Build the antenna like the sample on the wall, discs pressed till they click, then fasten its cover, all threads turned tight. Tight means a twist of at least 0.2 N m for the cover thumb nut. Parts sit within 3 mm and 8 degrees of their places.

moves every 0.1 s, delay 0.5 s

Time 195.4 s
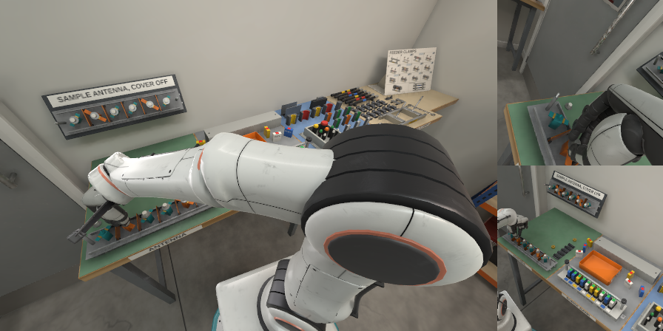C546 R401633321495600502409494542002t521553676i533576677m508578677r485561579l469559572e526534272

R499482500500499500500t500497500i500503500m500503500
R487483504500493500500t500494499i500509500m500507500r500498505l501498503
R475488508500486500500t500496500l500498504
R468493511500482500500t500497500i500506501m501504501r501496506l501497508
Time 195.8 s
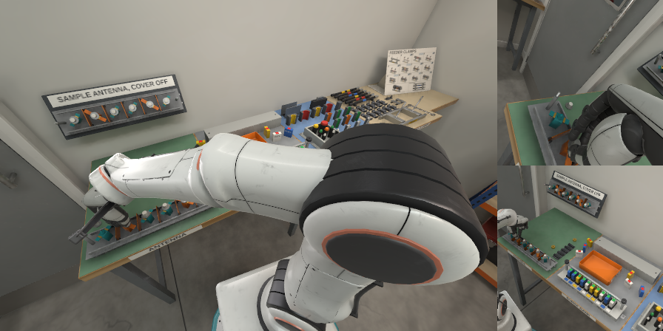C546 R401634321495600502409494542005t521552676i533577677m508580677r485561579l469559573e525534272

R464495511500480500500r500499508l501499505
R462498512500479501500
R460504513499478501500r500501505l501500502
R458511514499476501500i500501500r500500503l500500502
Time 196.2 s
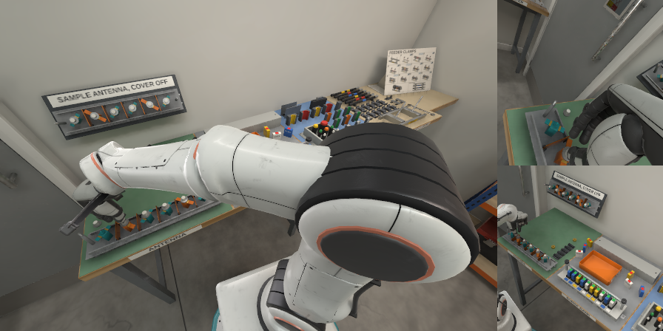C546 R396628323495600502405494532018t521546676i533585677m508586677r485559583l469557575e521534274

R463522512499480502500r500500503l500500502
R475533508500487502500l500500502
R488535504500493502500r500500501l501500502
R497528501
